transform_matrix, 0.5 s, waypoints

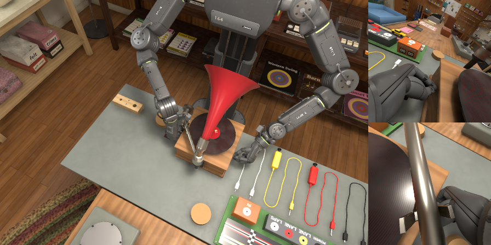R 478 -41 62, -55 27 -79, 82 2 -57, 7, tips 10 26 104, 18 49 104, 4 42 102, -9 36 46, -19 36 42. L 477 204 73, 24 -83 -51, -88 -41 25, 0, tips 13 -41 102, 19 -40 105, 5 -39 104, -9 -36 48, -18 -35 43. Base. Camera 938 162 989, -48 -21 -85, -44 90 3
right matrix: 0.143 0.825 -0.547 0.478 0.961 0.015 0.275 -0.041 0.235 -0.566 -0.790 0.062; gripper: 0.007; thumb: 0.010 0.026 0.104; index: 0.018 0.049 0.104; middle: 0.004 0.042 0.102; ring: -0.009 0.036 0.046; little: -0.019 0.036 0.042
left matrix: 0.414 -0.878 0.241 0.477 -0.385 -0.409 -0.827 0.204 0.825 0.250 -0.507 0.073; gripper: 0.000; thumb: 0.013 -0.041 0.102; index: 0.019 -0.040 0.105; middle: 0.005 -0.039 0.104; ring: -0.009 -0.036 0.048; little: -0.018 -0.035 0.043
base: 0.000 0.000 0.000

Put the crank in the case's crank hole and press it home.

right matrix: 0.134 0.826 -0.547 0.478 0.959 0.031 0.282 -0.043 0.250 -0.562 -0.788 0.066; gripper: 0.000; thumb: 0.015 0.050 0.095; index: 0.018 0.038 0.100; middle: 0.005 0.035 0.100; little: -0.018 0.036 0.042
left matrix: 0.409 -0.884 0.228 0.476 -0.383 -0.393 -0.836 0.206 0.828 0.255 -0.500 0.072; thumb: 0.012 -0.038 0.102; index: 0.021 -0.040 0.105; middle: 0.004 -0.040 0.105; ring: -0.008 -0.037 0.047; little: -0.019 -0.035 0.042
